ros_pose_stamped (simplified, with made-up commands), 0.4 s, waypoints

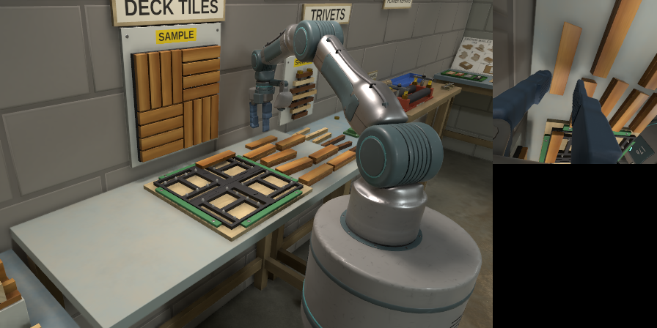R 644 -357 79, -12 1 -99, -99 2 12, 40. Base. Camera -194 740 582, 58 -69 -43, -75 -66 5
pose: {position: {x: 0.6440, y: -0.3566, z: 0.0789}, orientation: {x: 0.699, y: -0.713, z: -0.045, w: 0.037}}
gripper: {position: 0.0404}
base: {forward: 0.0000, left: 0.0000, turn_left: 0.000}

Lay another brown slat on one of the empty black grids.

pose: {position: {x: 0.6479, y: -0.3766, z: 0.0610}, orientation: {x: 0.698, y: -0.713, z: -0.046, w: 0.043}}
base: {forward: 0.0003, left: -0.0001, turn_left: 0.000}
